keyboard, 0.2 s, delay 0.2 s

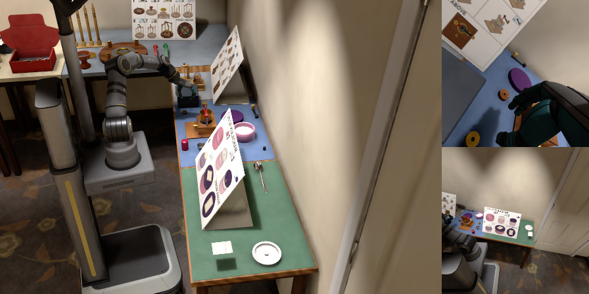R -171 1172 1898, 0 100 0, 99 0 -12, 36, tips 12 15 104, 20 63 105, 5 64 105. Base. Camera 1275, 0 62 79, 100 0 0

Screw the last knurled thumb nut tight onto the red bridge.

> a2 f11 w1
